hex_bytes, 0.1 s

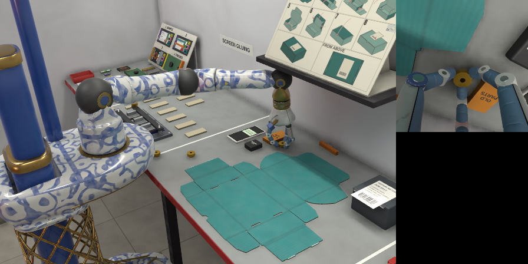R 250 790 1366, 4 100 3, -43 0 90, 24, tips 0 -20 146, 18 10 146, -18 10 146. Base. Camera 808, -3 47 88, 100 7 0

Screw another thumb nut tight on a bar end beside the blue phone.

8037FA7EC7F5740800EF38008008007F37F4800800800800800800800
